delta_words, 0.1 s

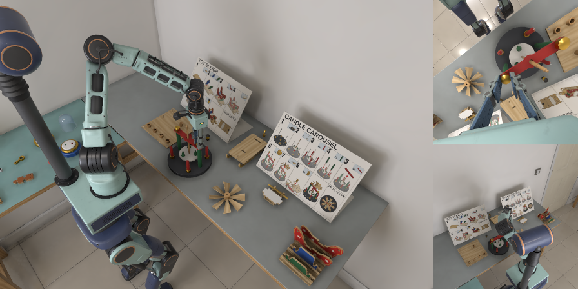R -76 963 920, 0 100 0, -44 1 90, 24. Base. Camera 1148, 0 73 69, 100 0 0

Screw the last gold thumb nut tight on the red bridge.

R up 2 away 1 ccw 1 open 12 B500500500
